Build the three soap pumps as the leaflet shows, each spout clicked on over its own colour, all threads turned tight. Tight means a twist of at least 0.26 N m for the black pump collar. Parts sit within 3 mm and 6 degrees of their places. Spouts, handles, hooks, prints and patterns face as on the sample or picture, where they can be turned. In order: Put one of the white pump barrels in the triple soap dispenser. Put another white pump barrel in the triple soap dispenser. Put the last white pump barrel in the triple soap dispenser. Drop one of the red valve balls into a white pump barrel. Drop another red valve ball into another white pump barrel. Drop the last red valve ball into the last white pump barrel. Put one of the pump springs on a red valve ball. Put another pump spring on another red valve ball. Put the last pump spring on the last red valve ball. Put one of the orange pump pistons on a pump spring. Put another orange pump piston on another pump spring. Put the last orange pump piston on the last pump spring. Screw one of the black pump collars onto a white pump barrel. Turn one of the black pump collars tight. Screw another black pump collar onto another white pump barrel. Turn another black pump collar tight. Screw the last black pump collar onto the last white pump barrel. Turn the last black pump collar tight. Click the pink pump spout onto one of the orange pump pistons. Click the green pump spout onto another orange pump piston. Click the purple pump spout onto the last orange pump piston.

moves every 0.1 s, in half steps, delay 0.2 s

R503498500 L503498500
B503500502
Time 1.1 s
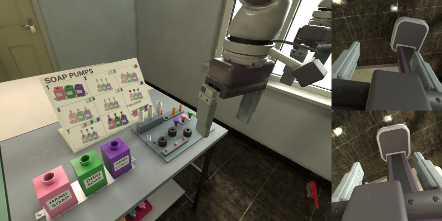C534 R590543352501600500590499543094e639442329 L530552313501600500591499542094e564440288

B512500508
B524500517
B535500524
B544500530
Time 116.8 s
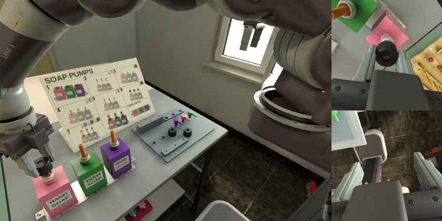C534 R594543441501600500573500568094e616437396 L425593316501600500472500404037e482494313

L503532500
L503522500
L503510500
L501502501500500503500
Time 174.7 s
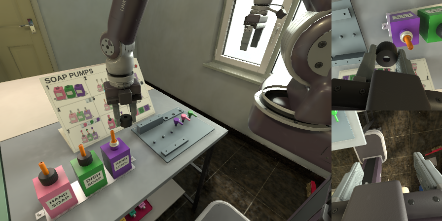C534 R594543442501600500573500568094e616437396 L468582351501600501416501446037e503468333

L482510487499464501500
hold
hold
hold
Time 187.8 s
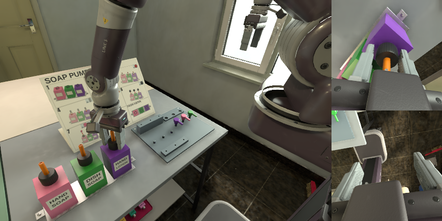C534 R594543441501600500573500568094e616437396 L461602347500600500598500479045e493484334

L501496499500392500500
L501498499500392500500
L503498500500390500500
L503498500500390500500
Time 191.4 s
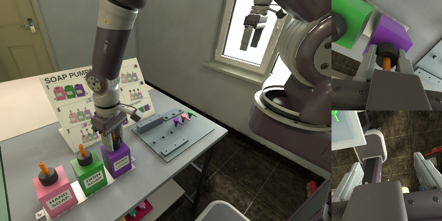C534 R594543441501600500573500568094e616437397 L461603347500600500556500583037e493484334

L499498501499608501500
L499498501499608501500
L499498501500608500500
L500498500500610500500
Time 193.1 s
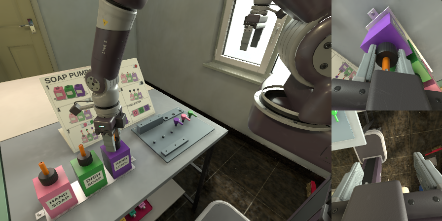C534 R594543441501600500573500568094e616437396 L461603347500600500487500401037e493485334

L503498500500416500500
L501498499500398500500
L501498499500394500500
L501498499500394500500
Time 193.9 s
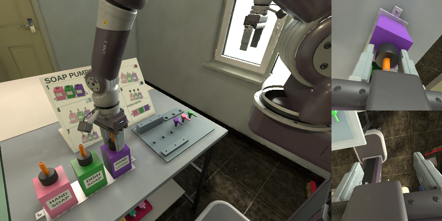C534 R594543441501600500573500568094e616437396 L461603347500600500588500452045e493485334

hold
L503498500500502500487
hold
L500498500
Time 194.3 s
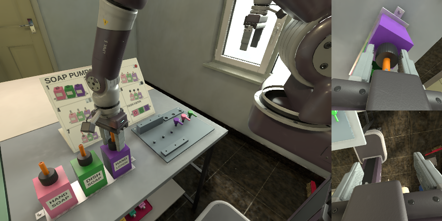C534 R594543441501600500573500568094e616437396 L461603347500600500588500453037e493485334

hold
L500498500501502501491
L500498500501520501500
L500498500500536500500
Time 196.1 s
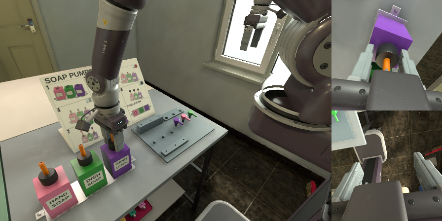C534 R594543441501600500573500568094e616437396 L461603347500600500579500439047e493485334

hold
hold
L501472499
L501444499
L504430498
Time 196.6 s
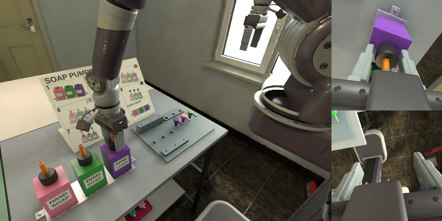C534 R594543441501600500573500568094e616437396 L462603347501600500579499439047e493485334

L504430501
L512444511500492500500
L526462525500484500494
L547486550500472500500
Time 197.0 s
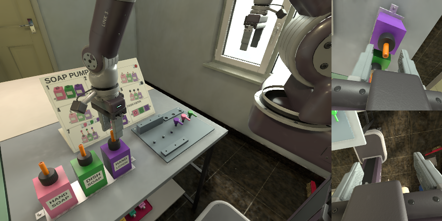C534 R594543441501600500573500568094e616437396 L462588347500600500580500439047e498474333

L567506570500462500500
L577520582501456499500
L582528586501454499500
L580534584503454500500
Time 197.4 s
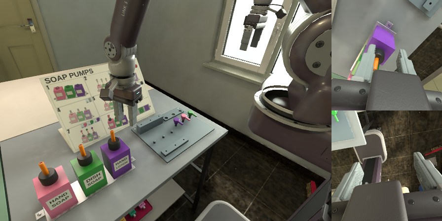C534 R594543442501600500573500568094e616437397 L475587362500600500593500464041e506470342

L582536583503454500500
L580538582501452499500
L579540583501452499500
L580540584503454500500
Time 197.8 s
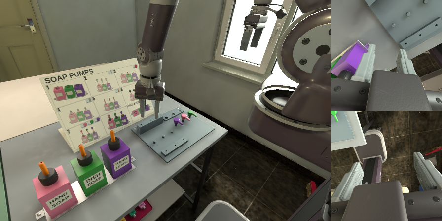C534 R594543442501600500573500568094e616437396 L491594378499600499600501494041e512474353

L579542583503454500500
L579544583503454500500
L577544582504454498500
L577544579504454498500
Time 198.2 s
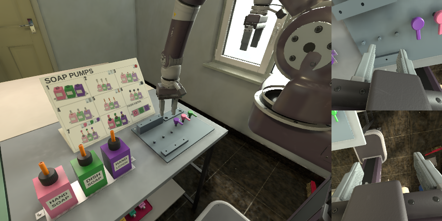C534 R594543442501600500573500568094e616437396 L510605398499600499594501534041e525485371

L573544575501454499500
L559538560501464499500
L542530543503474500500
L521516521503486500500
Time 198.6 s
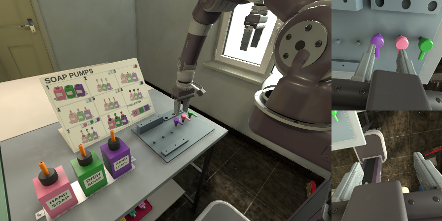C534 R594543442501600500573500568094e616437396 L524613413499600498580501560041e534494378

hold
hold
hold
hold
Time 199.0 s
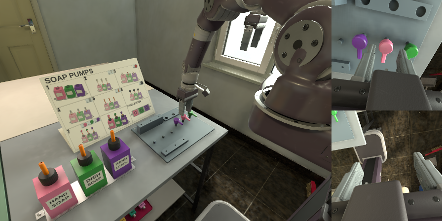C534 R594543442501600500573500568094e616437396 L528617417500600499574501567041e538500381

L501500499
L501508499
L500520497501502499500
L498526496
L498524496
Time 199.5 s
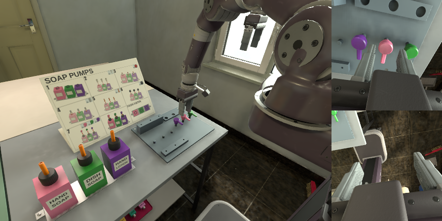C534 R594543442501600500573500568094e616437396 L528617417500600500574501567041e538501381

L501516499
L501506499
hold
hold
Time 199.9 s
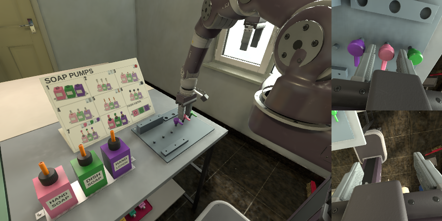C534 R594543442501600500573500568094e616437396 L528623417500600500575500566041e537505382

hold
hold
hold
L497498497
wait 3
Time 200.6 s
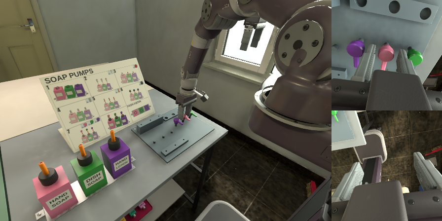C534 R594543442501600500573500568094e616437396 L528623417500600500575500566041e537505382

L501498499500500500460
hold
hold
hold
hold
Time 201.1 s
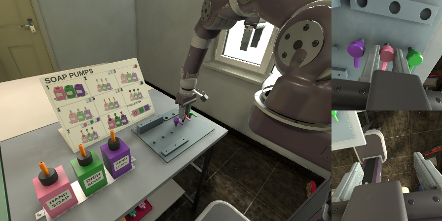C534 R594543442501600500573500568094e616437396 L528623417500600500575500566026e537505382

hold
L500470497
L497440495
L483422480
L468416461
L447420442
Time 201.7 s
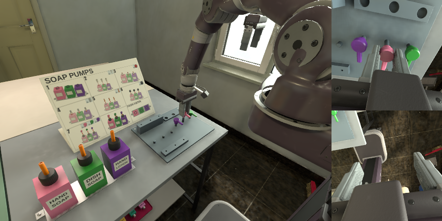C534 R594543442501600500573500568094e616437396 L527617417500600500575500566026e537499381

L432430426
L423442418
L418450414496500499500
L415456412
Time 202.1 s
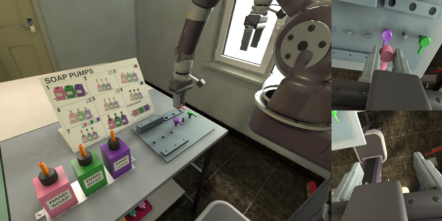C534 R594543442501600500573500568094e616437397 L514598404501600501575499566026e527479369

L415462409
L415466409496498502500
L415468409
L415472409
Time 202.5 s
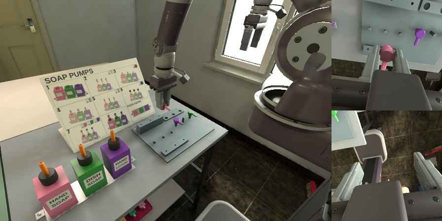C534 R594543442501600500573500568094e616437397 L498590388502600500575499566026e519472359

L414474407497500500500
L412476409
L412478409
L412480406497498500500
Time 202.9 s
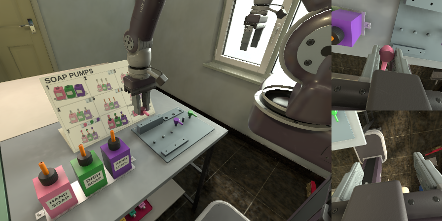C534 R594543442501600500573500568094e616437396 L479584369502600499574499567026e509468346

L412482406
L412486406
L414488407
L414490407497500500500
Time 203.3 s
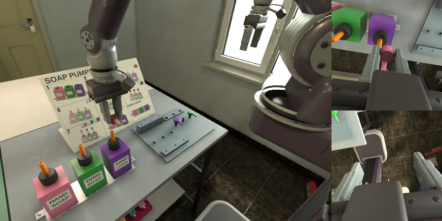C534 R594543441501600500573500568094e616437396 L457579347503600499574499567026e498470330

L414494407
L415500409
L421508414
L442516436496500502500
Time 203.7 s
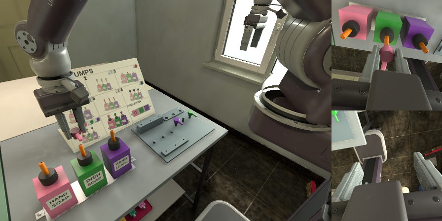C534 R594543441501600500573500568094e616437396 L440578330503600498574499567026e491476321

L465520458
L483512480
hold
hold
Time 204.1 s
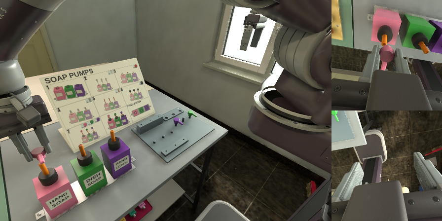C534 R593543441501600500573500568094e616437396 L426581316503600497574500567026e484487314

hold
hold
hold
L503498500
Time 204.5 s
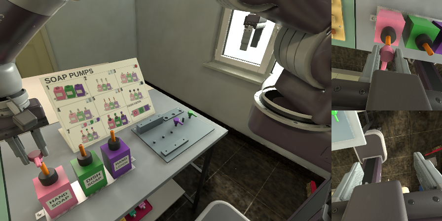C534 R594543441501600500573500568094e616437396 L426582315503600497574500567026e483488314

L504498501
hold
hold
hold
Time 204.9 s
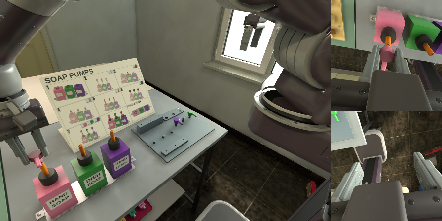C534 R594543441501600500573500568094e616437396 L426582315503600497574500567026e483488314

L503508500
L504518501
L504520501
L503520500
L503522500
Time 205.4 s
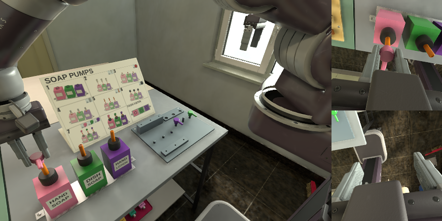C534 R594543441501600500573500568094e616437396 L426584315503600497574500567026e483489314

L503526500
L504536498
L503544500
L503544497
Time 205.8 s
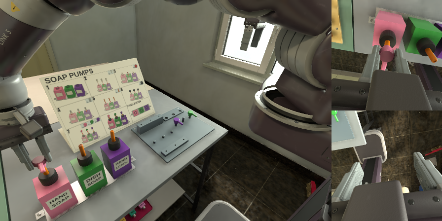C534 R594543441501600500573500568094e616437397 L426588316502600497574501567026e482492314

hold
hold
hold
L504518498
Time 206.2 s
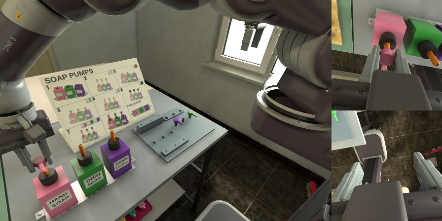C534 R595543442500600500573500568094e616437397 L426590316502600497574501567027e482494314

L504508498
L504500498
L504494498
L504492498
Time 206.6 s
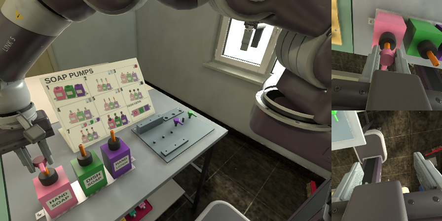C534 R594543441501600500573500568094e616437397 L426590316502600497574501567026e482493314

hold
hold
hold
L504496498
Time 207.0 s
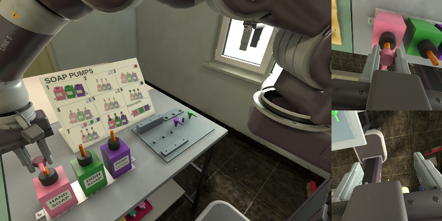C534 R593543441501600500573499568094e616437396 L426590316503600497574500567026e482493314

L504498498500498500512
hold
hold
hold
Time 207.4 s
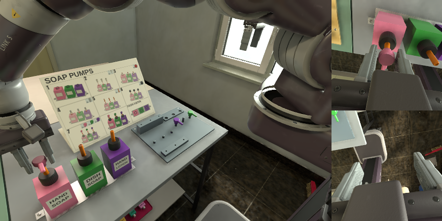C534 R594543441501600500573500568094e616437396 L426590315503600497573500568038e482493314

hold
hold
hold
hold
hold
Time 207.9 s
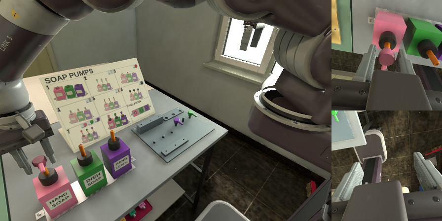C534 R594543441501600500573500568094e616437396 L426590315503600497573500568038e482493314

L504496501
hold
L503498500
hold
L503494500
L503472500
L507450504
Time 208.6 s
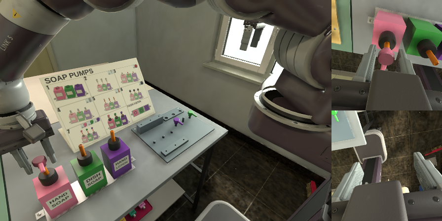C534 R594543441501600500573500568094e616437396 L426590316503600497573500568038e482493314

L525450520
L544462541500502500503
L565478565
L583492581
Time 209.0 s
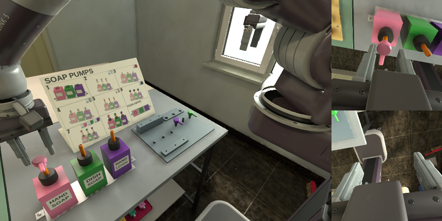C534 R594543441501600500573499568094e616437396 L429581319502600497574500568041e486482316

L589502587503500500500
L589508590
L589512590
L590516588
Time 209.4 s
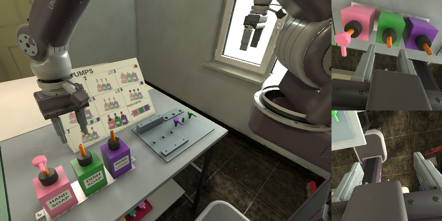C534 R594543442501600500573500568094e616437397 L447580336502600497574501567041e495472327

L590518588
L590520588503500500500
L589522590
L590524588
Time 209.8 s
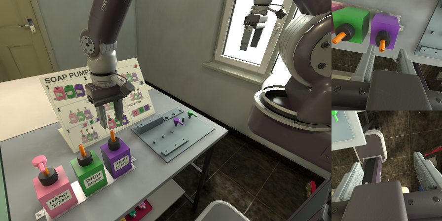C534 R594543441501600500573499568094e616437396 L466583355501600497574501567041e503470339

L589526587
L588526588503500500500
L588528588
L589530587
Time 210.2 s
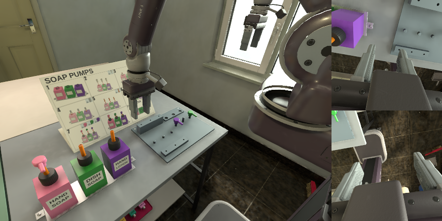C534 R594543442501600500573500568094e616437396 L483588372501600497574501567041e510471350

L587532585503500500500
L587532585
L587534585
L585536586504500498500
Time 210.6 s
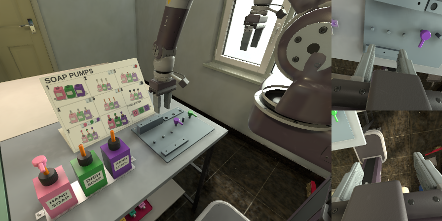C534 R594543442501600500573500568094e616437396 L504596393500600498574501567041e524479367

L585538586
L584542583503500500500
L581548580
L575550572
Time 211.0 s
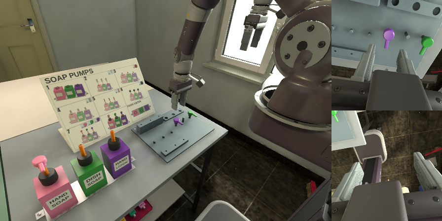C534 R594543442501600500573500568094e616437396 L521603409500600498574501567041e533486375

L554546551504500498500
L531538528
L512522511
hold
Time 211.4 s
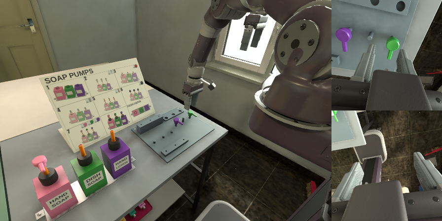C534 R594543442501600500573500568094e616437396 L536614424500600499574501567041e543500383

L500500500
hold
L501502499
L501512496501502501500
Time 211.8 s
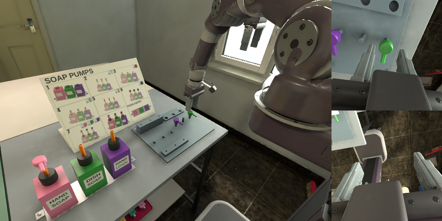C534 R594543442501600500573500568094e616437396 L538617426500600500574500567041e544503384

L500524494
L498526496500502500500
L500522497
hold
